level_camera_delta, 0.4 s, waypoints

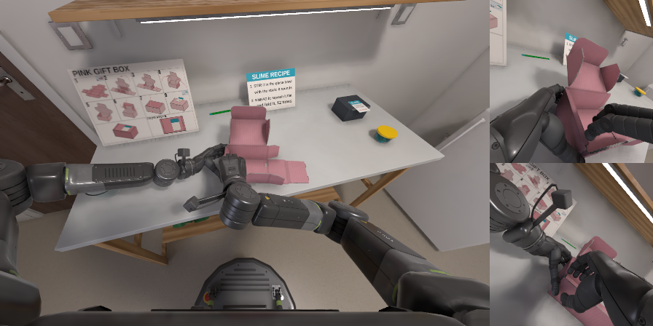R -58 452 308, -8 91 41, -16 -42 89, 40, tips 15 19 124, 21 74 125, 4 75 126, -13 75 122, -27 77 110. L -59 490 379, 87 49 -2, -2 0 -100, 96, tips 15 36 107, 21 -123 112, 4 -115 121, -12 -115 117, -28 -112 97. Base. Head 0 48. Camera 1331, 0 79 61, 100 0 0

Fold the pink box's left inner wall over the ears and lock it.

R500508498497500499485t500500500i499487498m500499500l500500500 L502501501500501500500t500493505i500503502m500505502r500501501l500501501 B500500500 E501501
